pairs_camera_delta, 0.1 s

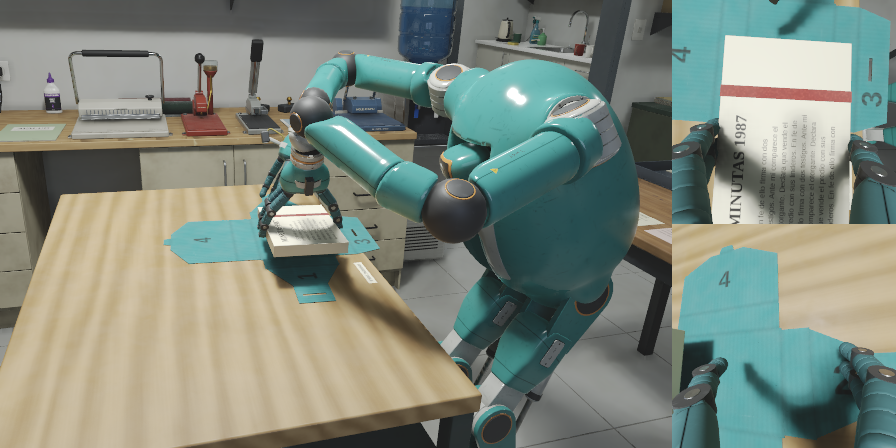R -147 -65 1372, -42 91 2, -25 -14 96, 123, tips 0 -72 146, 12 68 147, -12 70 147. L -69 2 1147, -12 77 63, 97 -5 25, 126, tips 0 76 145, 12 -73 146, -12 -73 146. Base. Camera 1335, 4 -93 -36

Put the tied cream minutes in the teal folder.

R: position x=+3 y=-20 z=+38 rotation rx=-5.6 ry=+0.5 rz=+0.9 grip=-13 thumb thumb_x=+0 thumb_y=+3 thumb_z=+0 index index_x=+0 index_y=-11 index_z=+0 middle middle_x=+0 middle_y=-11 middle_z=+0 | L: position x=-8 y=-14 z=+41 rotation rx=+0.0 ry=+0.5 rz=+0.2 grip=-9 thumb thumb_x=+0 thumb_y=-33 thumb_z=+8 index index_x=+0 index_y=+25 index_z=+5 middle middle_x=+0 middle_y=+23 middle_z=+5 | base forward=+0 left=+0 turn_left=+0.0
